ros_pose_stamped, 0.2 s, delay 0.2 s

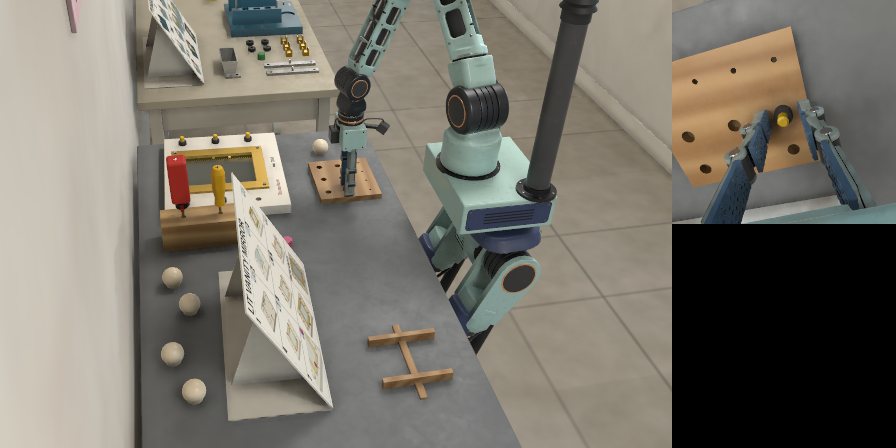R 271 -178 41, 0 0 -100, -1 100 0, 35. Base. Camera 681 1396 1109, -19 -78 -59, -98 21 3
pose: {position: {x: 0.2709, y: -0.1778, z: 0.0405}, orientation: {x: 0.003, y: -1.000, z: 0.001, w: 0.002}}
gripper: {position: 0.0346}
base: {forward: 0.0000, left: 0.0000, turn_left: 0.000}

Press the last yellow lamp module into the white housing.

pose: {position: {x: 0.2707, y: -0.1777, z: 0.0405}, orientation: {x: 0.003, y: -1.000, z: 0.001, w: -0.002}}
gripper: {position: 0.0000}
